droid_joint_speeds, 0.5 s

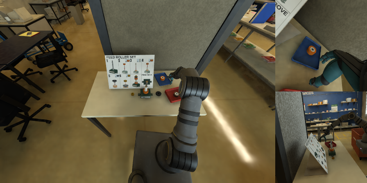R joints 5 41 -7 83 24 21 -27, 630 -74 907, -1 0 -100, 100 -4 -1, 59, tips 13 4 104, 20 75 105, 5 75 105. Torso joints 545. Base. Camera 14 166 1510, 61 6 -79, 10 -100 0

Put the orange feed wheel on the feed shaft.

[-0.05, 0.65, 0.04, -1.04, -0.09, 0.40, 0.01, 0.27, 0.000, 0.000, 0.000, 0.000, 0.000, 0.000, 0.000, 0.000, 0.000, 0.000, 0.000, 0.000, 0.000]
